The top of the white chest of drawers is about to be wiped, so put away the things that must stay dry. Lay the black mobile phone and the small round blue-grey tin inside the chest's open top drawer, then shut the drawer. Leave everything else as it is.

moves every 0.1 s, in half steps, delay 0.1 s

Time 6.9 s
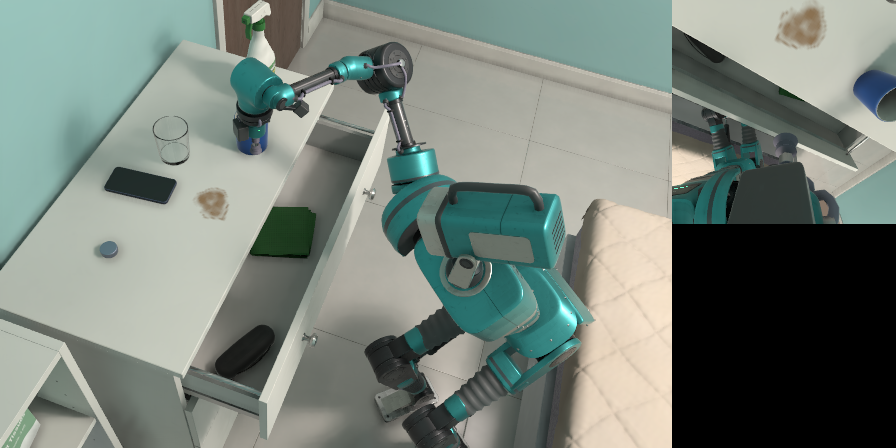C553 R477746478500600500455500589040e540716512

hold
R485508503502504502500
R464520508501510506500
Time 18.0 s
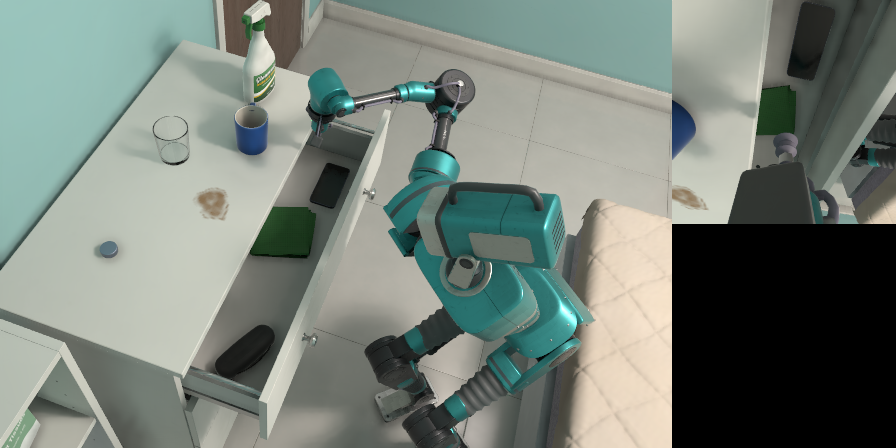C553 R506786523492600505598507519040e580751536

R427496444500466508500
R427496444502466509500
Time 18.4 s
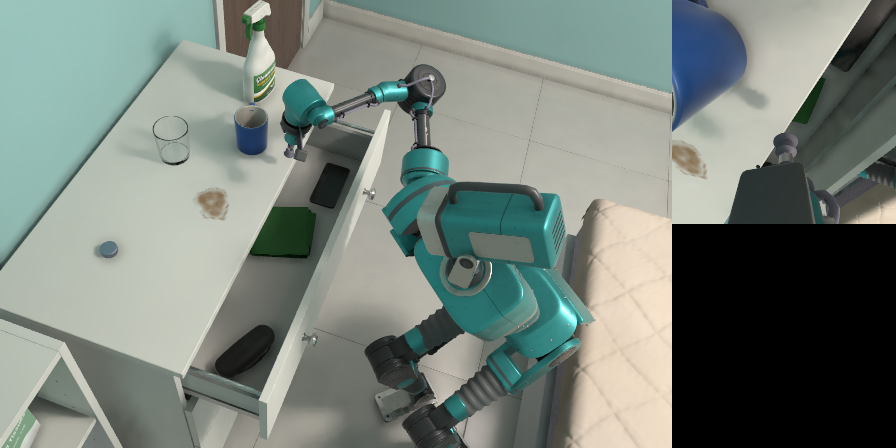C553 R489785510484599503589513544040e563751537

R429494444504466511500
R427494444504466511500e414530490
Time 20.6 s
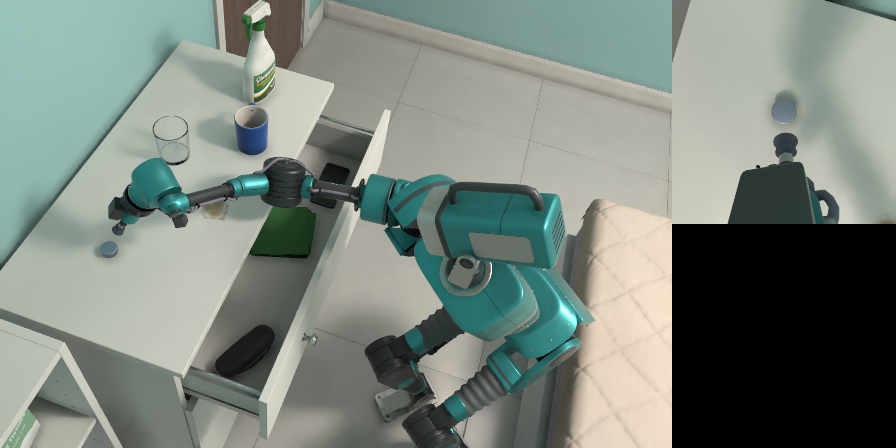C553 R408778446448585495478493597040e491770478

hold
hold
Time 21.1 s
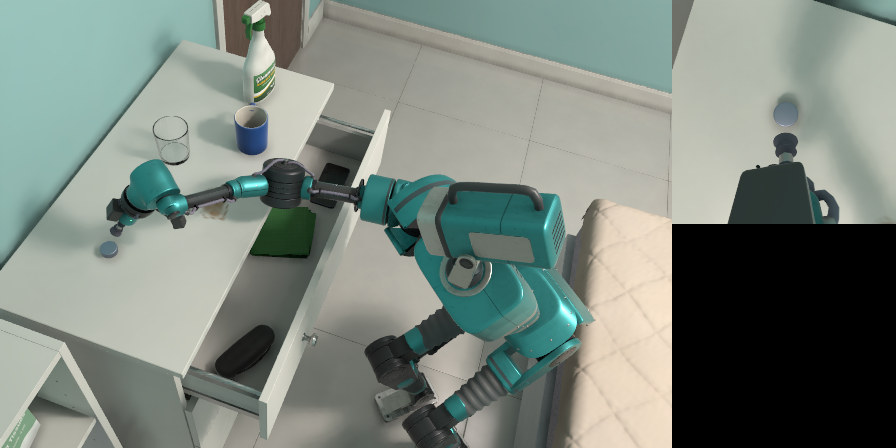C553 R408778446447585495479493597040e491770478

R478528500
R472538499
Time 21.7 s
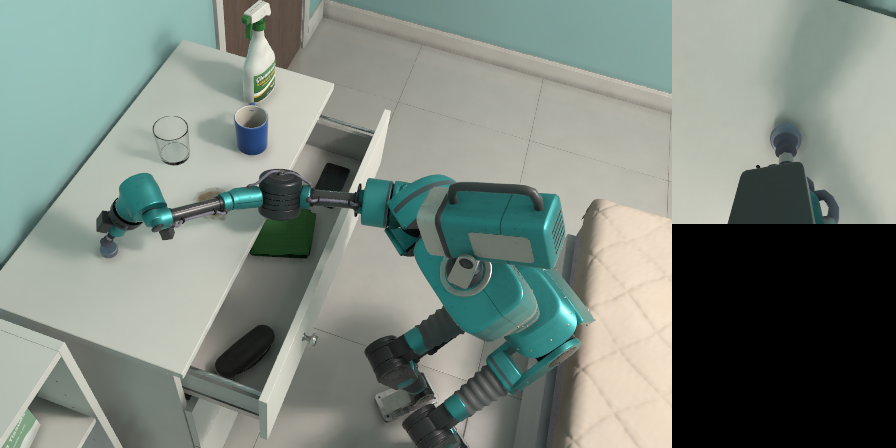C553 R400790446448585495479493597040e490772471

R509514508500500498500
R526506515501500496500
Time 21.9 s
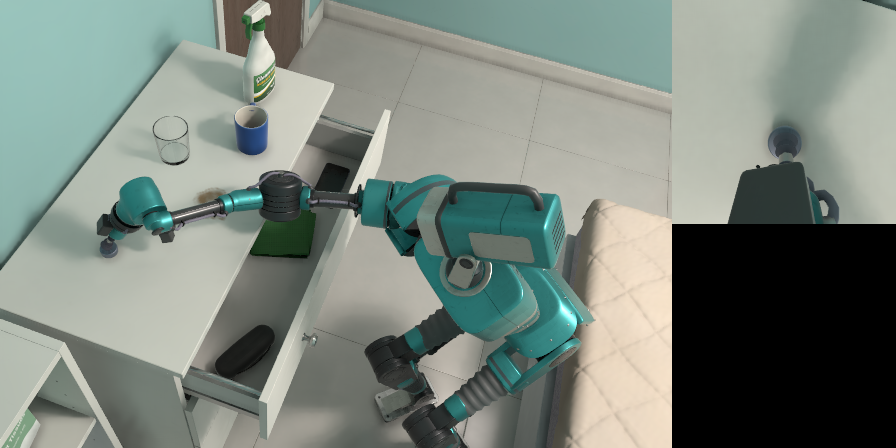C553 R401792447448585495478493597040e491773473

R541504522501500494500
R547504529503500494500
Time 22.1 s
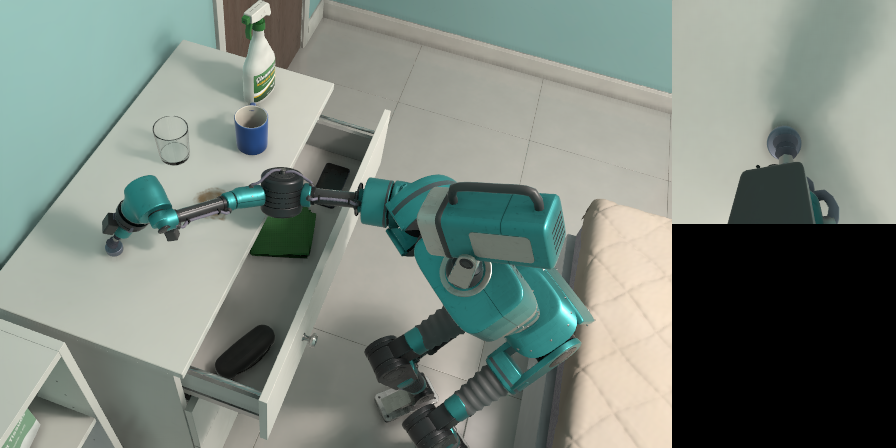C553 R406792449450586495478493597040e492776479

R551502530503500493500e518510564
R553502530504500491500
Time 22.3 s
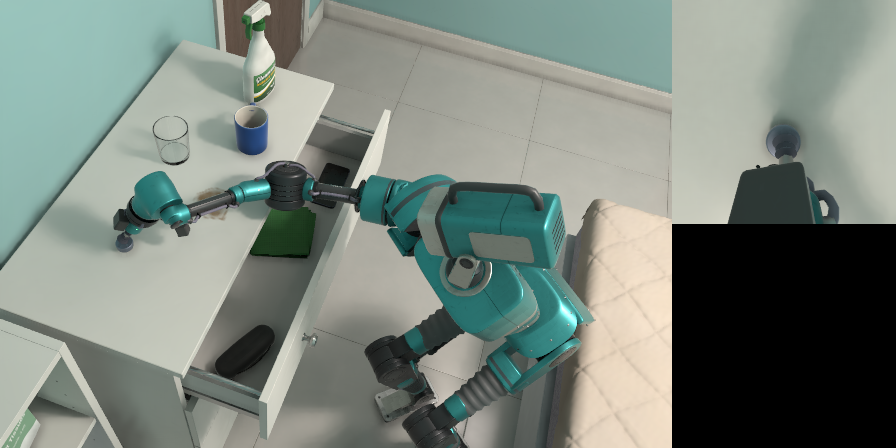C553 R411792452451587496478492597040e494777486

R549504530504500491500
R538500523
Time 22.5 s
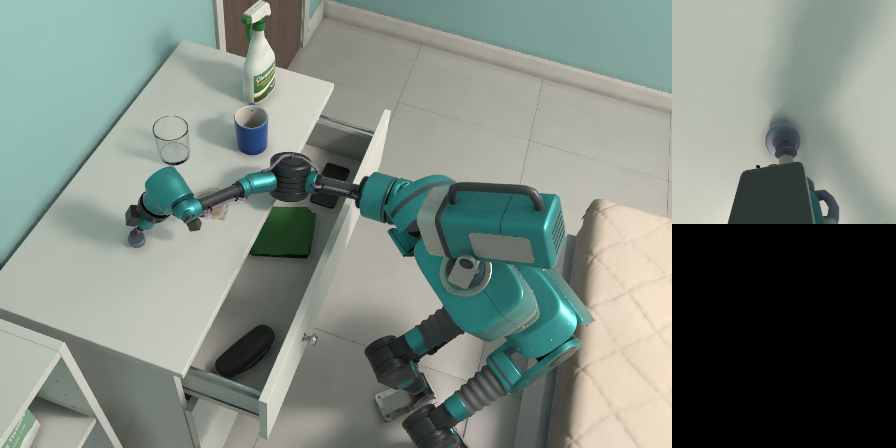C553 R417792456454589498478491597040e496778492

R529496518501500494500
R517486509500500492500
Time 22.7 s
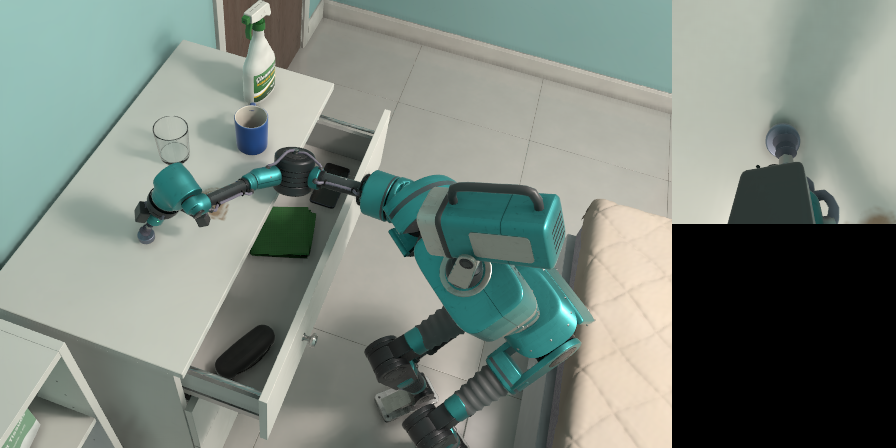C553 R420792458456590498478491597040e497778495

R507474503500500488500
R506466501502500480500
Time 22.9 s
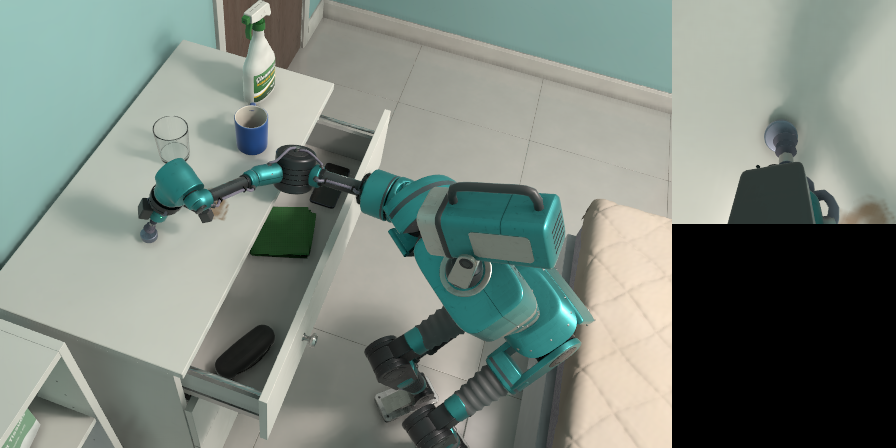C553 R421789458460592498478492597040e497776494

R506464501501500472500
R506468499502500468500
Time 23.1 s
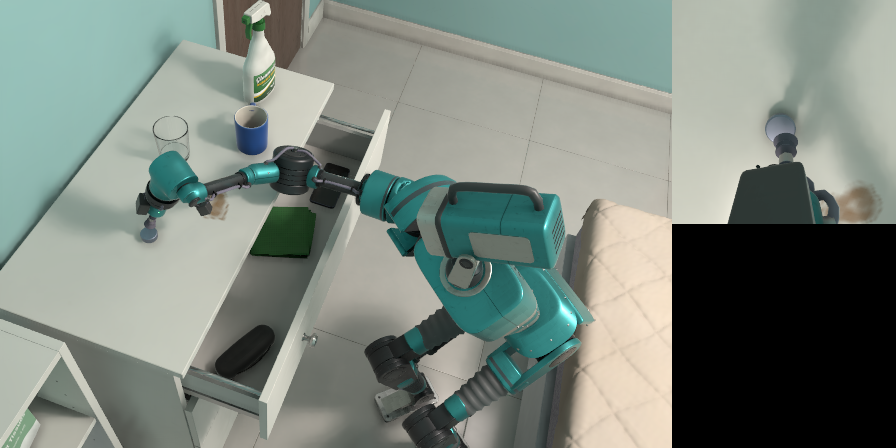C553 R422785458470595498477494597040e494773489

R509472498502500466500
R508478500502500470500
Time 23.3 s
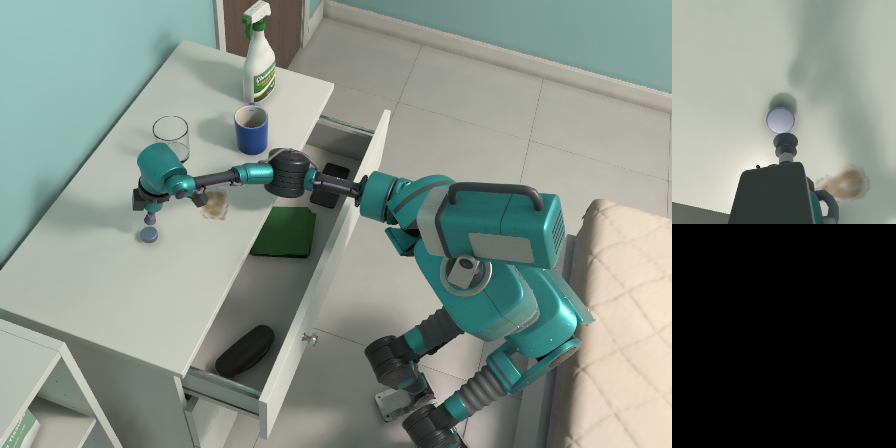C553 R423782458483598499476497597040e492768482

R506484499502500478500
R504492501500500488500
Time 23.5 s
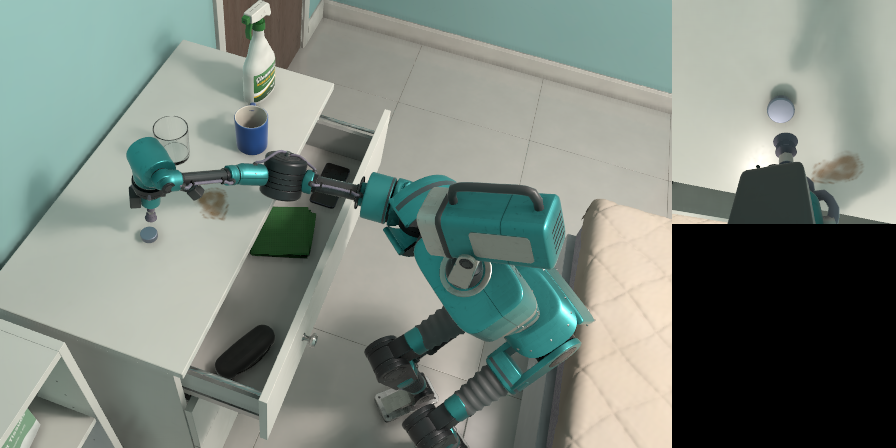C553 R424780458492600499476498597040e491764477

R502496500
hold
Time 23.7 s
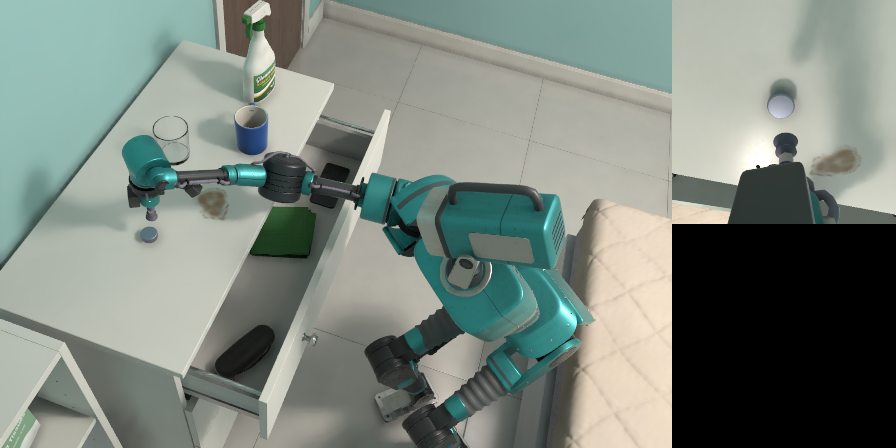C553 R424780458493600499476499597040e491763476

hold
R496514499
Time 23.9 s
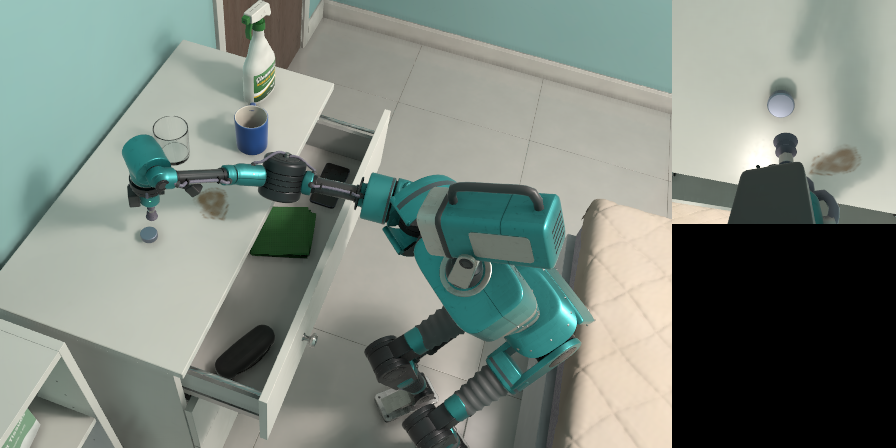C553 R424780458493600499476499597040e491763476

R493528497502500502500
R491538496501500504500
